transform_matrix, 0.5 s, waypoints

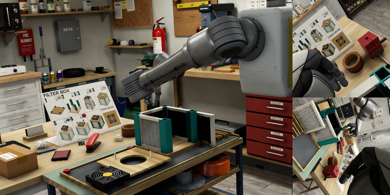R 624 -522 342, 57 1 -82, 5 100 5, 25, tips 14 22 134, 16 80 135, 7 47 80, -11 43 71. L 699 -17 212, 1 0 -100, -100 4 -1, 30, tips 15 -27 134, 25 -73 136, 6 -74 135, -11 -44 71. Base. Camera -586 1201 617, 72 -66 -21, -69 -72 -7
right matrix: -0.821 0.048 0.569 0.624 0.065 0.998 0.011 -0.522 -0.567 0.046 -0.823 0.342; gripper: 0.025; thumb: 0.014 0.022 0.134; index: 0.016 0.080 0.135; middle: 0.007 0.047 0.080; ring: -0.011 0.043 0.071
left matrix: -0.044 -0.999 0.007 0.699 -0.999 0.044 0.004 -0.017 -0.004 -0.007 -1.000 0.212; gripper: 0.030; thumb: 0.015 -0.027 0.134; index: 0.025 -0.073 0.136; middle: 0.006 -0.074 0.135; ring: -0.011 -0.044 0.071
base: 0.000 0.000 0.000

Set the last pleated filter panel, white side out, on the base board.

right matrix: -0.821 0.048 0.569 0.624 0.065 0.998 0.010 -0.522 -0.567 0.046 -0.823 0.342; thumb: 0.014 0.022 0.135; index: 0.016 0.079 0.135; ring: -0.011 0.044 0.070
left matrix: -0.570 -0.819 0.059 0.623 -0.815 0.573 0.082 -0.066 -0.101 -0.001 -0.995 0.218; gripper: 0.029; thumb: 0.015 -0.028 0.134; index: 0.025 -0.072 0.136
